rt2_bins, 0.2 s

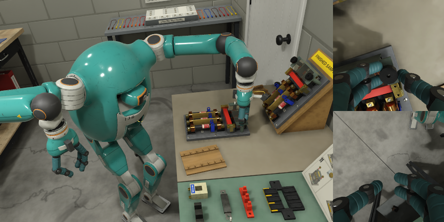R 330 -405 173, 0 0 -100, -5 100 0, 17, tips 0 -17 145, 12 16 146, -12 16 147. L 565 195 75, 0 0 -100, 37 -93 -1, 20, tips 0 21 146, 12 -17 147, -12 -15 147. Base. Camera 966 -593 772, -59 56 -59, 74 67 -11

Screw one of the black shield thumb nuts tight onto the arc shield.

0 128 128 128 128 128 128 222 128 128 128 128 128 128 128 128 128 128 128 128 128 128 128 251 128 119 124 128 134 126 128 132 126 128 128 128
